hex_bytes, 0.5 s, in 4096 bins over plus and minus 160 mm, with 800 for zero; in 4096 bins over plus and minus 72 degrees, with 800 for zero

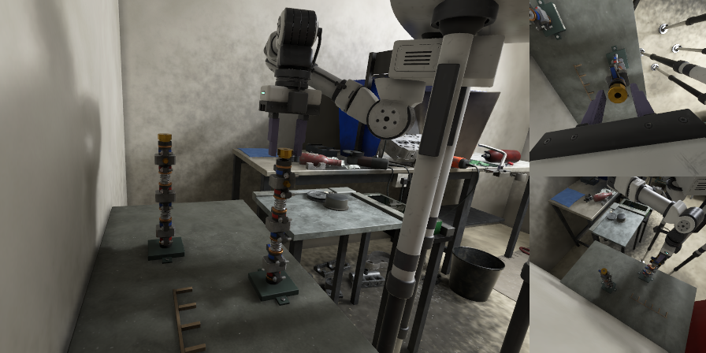R 49 91 582, 0 100 0, 94 0 33, 44. Base. Camera 1167, 2 25 97, 100 -8 0

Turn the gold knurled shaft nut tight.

8137FB7E68007FF61C998800800800
